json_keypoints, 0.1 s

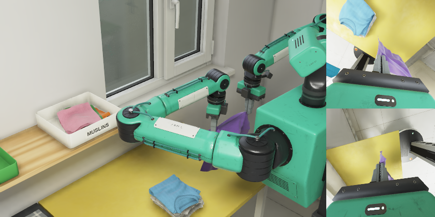R 405 -175 1064, 0 1 -100, -100 -1 0, 2. L 406 42 1065, 0 1 -100, 51 -86 0, 2. Base. Camera -458 1077 1907, 65 -58 -49, -67 -75 0
{"right": {"points": [404.5, -175.7, 1183.8, 416.1, -174.8, 1063.9, 394.0, -175.0, 1063.8]}, "left": {"points": [405.7, 41.4, 1185.0, 411.5, 32.5, 1064.9, 400.3, 51.6, 1065.0]}, "base": [0.0, 0.0, 0.000]}

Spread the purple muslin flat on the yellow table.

{"right": {"points": [396.7, -176.3, 1185.0, 406.9, -175.6, 1065.1, 386.9, -175.7, 1065.0]}, "left": {"points": [398.5, 41.9, 1186.2, 404.9, 32.3, 1066.2, 392.2, 52.8, 1066.3]}}
